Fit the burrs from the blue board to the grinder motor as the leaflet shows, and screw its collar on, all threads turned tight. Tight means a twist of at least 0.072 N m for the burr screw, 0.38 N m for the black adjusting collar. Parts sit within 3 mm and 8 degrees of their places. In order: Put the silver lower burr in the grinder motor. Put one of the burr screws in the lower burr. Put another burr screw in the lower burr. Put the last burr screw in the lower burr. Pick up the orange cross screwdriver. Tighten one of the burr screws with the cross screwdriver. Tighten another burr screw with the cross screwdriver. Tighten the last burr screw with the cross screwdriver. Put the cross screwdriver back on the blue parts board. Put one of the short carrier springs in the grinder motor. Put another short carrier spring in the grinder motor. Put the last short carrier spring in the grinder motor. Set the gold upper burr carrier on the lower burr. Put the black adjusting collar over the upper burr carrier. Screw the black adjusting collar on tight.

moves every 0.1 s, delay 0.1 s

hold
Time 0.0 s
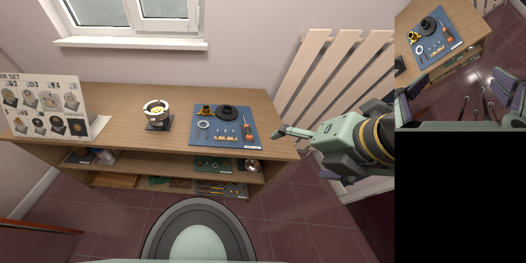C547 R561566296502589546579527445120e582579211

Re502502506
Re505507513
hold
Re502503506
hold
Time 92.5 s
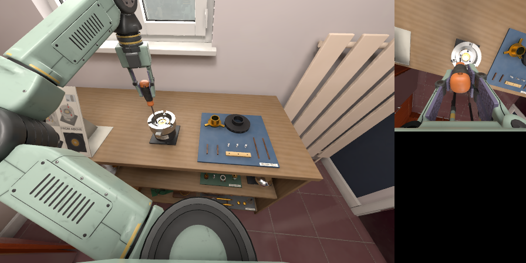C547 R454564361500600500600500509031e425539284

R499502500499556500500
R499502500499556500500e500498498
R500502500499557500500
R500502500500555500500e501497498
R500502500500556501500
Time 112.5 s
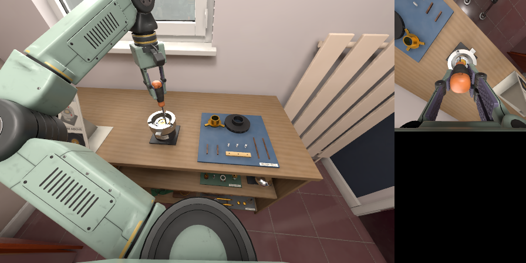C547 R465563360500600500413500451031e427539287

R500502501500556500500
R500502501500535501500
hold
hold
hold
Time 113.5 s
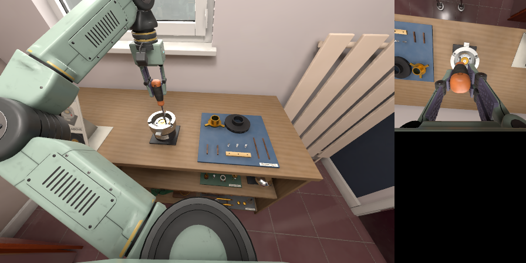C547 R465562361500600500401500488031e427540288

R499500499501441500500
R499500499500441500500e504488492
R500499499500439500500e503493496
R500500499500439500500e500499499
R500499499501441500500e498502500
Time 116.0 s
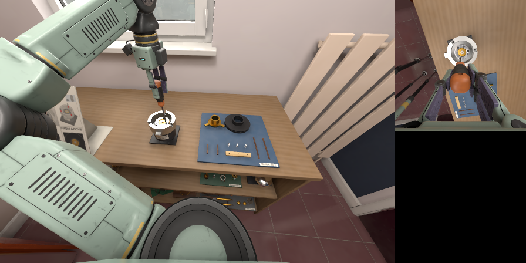C547 R465563360500600500538500593031e428534284

R499502499499562500500e496514507
R499502500499561500500e498508504
R499502500499561500500e500500500
R498502500499561500500e499503500
R498502500499561500500e499501499
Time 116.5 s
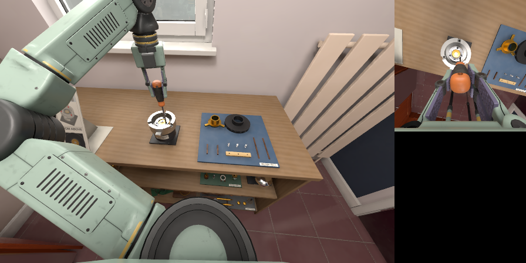C547 R465563360500600500600500506031e427538287

R498502500499560500500e499501499
R499502500499561500500e500500500
R499502501499561500500e501499500
R499502501499561501500e500501502
R499502501499560501500e500500500
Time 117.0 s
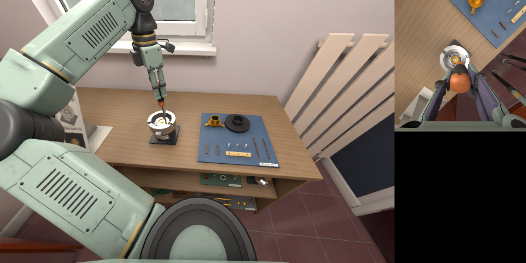C547 R465563360501600500549500413031e427539286

R499502501500560501500e500502502
R499502501500560500500e500500500
R499502501500560501500e500501501
R500502501500560501500e501499500
R500502501500560501500e501498500
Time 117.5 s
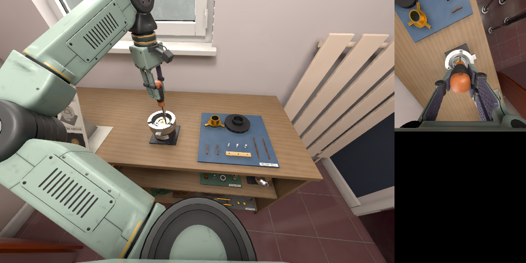C547 R465563360500600500443500418031e427539287

R500502501500560501500e500500501
R500502501500560500500
R500502501500556500500e500502502
R500502501500535501500
R500502500500513501500
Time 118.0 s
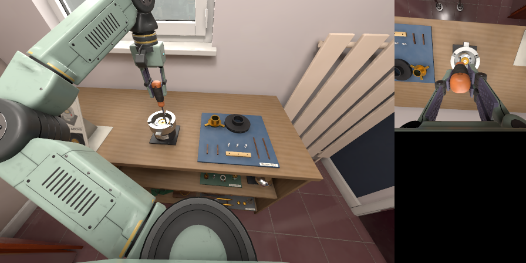C547 R465563361501600500400501509031e427540288

hold
hold
R500498500
R500496500500496500500
R499495500500475500500e504486494
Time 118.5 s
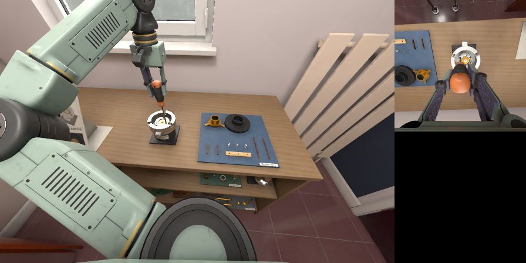C547 R465563361500600500401500513031e427540288

R499497500501453501500e505479488
R499499499501443501500
R499500499501441500500e503488491
R499500500500441499500e502495496
R499500499500441499500e500500499
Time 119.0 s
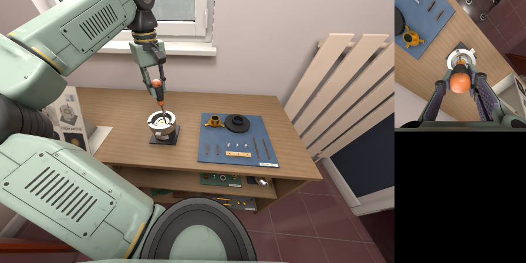C547 R464562360499600500429500429031e429532283

R500499499500441500500e499501499
R500499499500440500500e500499499
R501500499500440500500e499502500
R501500499501441500500e499500499
R501500499500441500500e500499499
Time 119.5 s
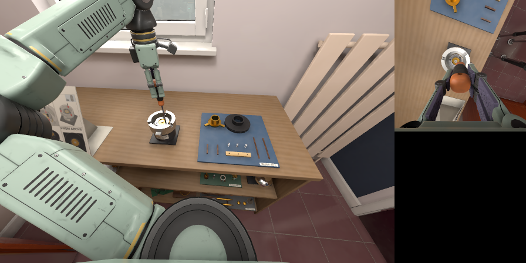C547 R465562360500600500533500406031e429532283

R500500499500441500500e499502501
R501500500500440500500e500500500
R501500500500441500500e501499500
R501500500500439500500e500502502
R501500500500440500500e500499500
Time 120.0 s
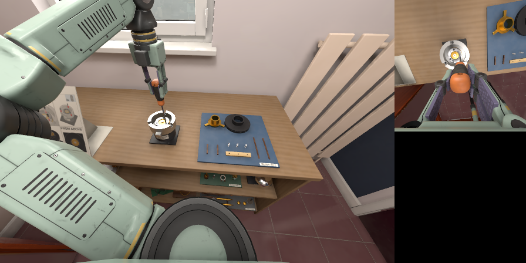C547 R465562360500600500599500488031e429531283

R501500500500440500500e500499500
R501499500500441500500e500502502
R501499501500441500500e501499500
R500500501500440500500e501499501
R500500501500440500500e500501501
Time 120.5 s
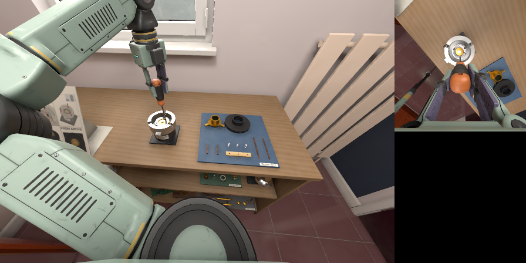C547 R465562360500600500555500584031e429532283

R500500501500443500500e500502502
R500503500500466500500
R500506500500492500500
R500504500500522500500
R500502499500546500500e496511506
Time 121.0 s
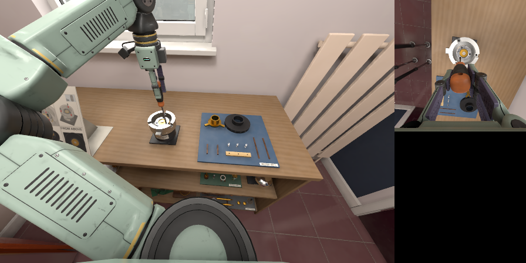C547 R465563360500600500500500600031e429532283

R500502499500557500500
R499502499500560500500
R499502500499560500500e497510505
R499502500499560500500e499503501
R499502499500561500500e499501499
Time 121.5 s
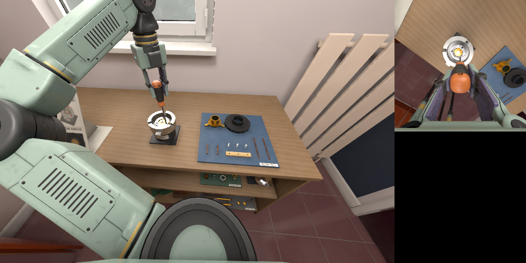C547 R465563360500600500587500549031e427539287

R498502500500560500500e499500498
R498502500499561500500e499502501
R499502501499561500500e501498500
R499502501499560500500e500500500
R499502500499561500500e500500500
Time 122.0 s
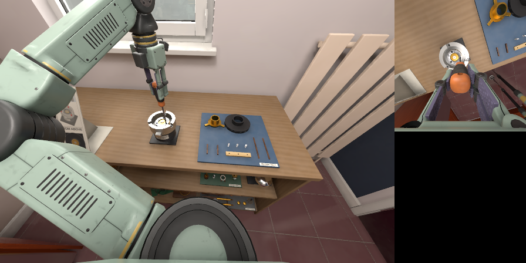C547 R465563360500600500582500443031e427539286

R499502500500561500500e500500500
R499502501499560500500e500501500
R499502501499561500500e500502502
R499502501499560501500e500502502
R500502501500560501500e501499500
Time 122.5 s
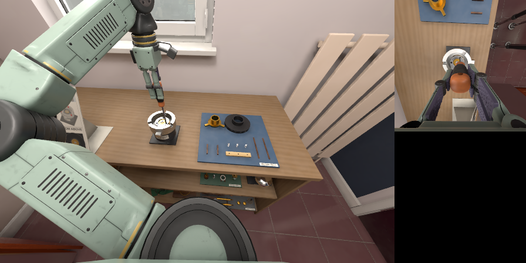C547 R464563360500600500484500401031e427539287

R500502501500560500500e500501501
R500502501500560500500e500499500
R500502501500559501500e500502502
R500502501500561501500e500501501
R500502501500556500500e499504502
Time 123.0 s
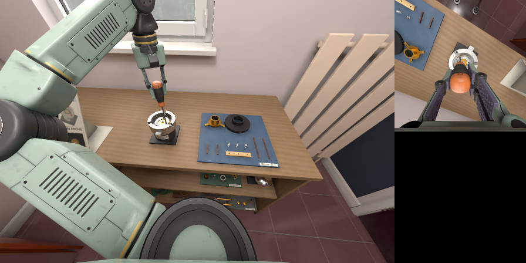C547 R465563361500600500404500470031e427539287

R500502501500536500500
R500502500500513501500
hold
hold
R499498501500500500500
